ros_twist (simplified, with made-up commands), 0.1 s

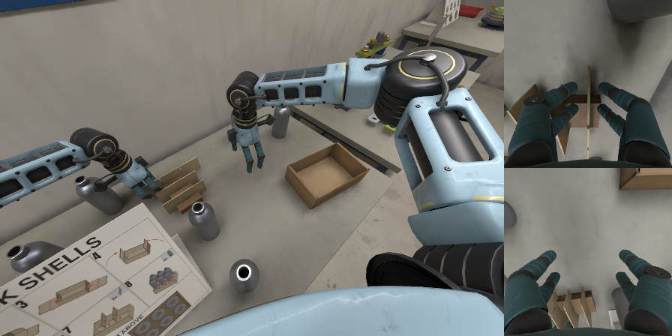R 513 -118 124, 0 0 -100, -98 -21 0, 87, tips 18 -52 131, 19 51 131, -19 51 131, -19 -52 131. L 532 204 52, 7 -14 -99, 91 41 0, 28, tips 19 22 131, 19 -22 131, -19 -22 131, -19 22 131. Base. Camera 126 -21 573, 59 -18 -79, -28 -96 0

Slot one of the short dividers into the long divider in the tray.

right_twist: {linear: {x: 0.000, y: 0.000, z: 0.000}, angular: {x: 0.00, y: 0.00, z: 0.00}}
right_gripper: {position: 0.087}
right_thumb: {thumb_x: 0.000, thumb_y: 0.000, thumb_z: 0.000}
right_index: {index_x: 0.000, index_y: 0.000, index_z: 0.000}
right_middle: {middle_x: 0.000, middle_y: 0.000, middle_z: 0.000}
right_ring: {ring_x: 0.000, ring_y: 0.000, ring_z: 0.000}
left_twist: {linear: {x: 0.000, y: 0.000, z: 0.000}, angular: {x: 0.00, y: 0.00, z: 0.00}}
left_gripper: {position: 0.019}
left_thumb: {thumb_x: 0.000, thumb_y: 0.000, thumb_z: 0.000}
left_index: {index_x: 0.000, index_y: 0.000, index_z: 0.000}
left_middle: {middle_x: 0.000, middle_y: 0.000, middle_z: 0.000}
left_ring: {ring_x: 0.000, ring_y: 0.000, ring_z: 0.000}
cmd_vel: {linear: {x: 0.000, y: 0.000}, angular: {z: 0.00}}
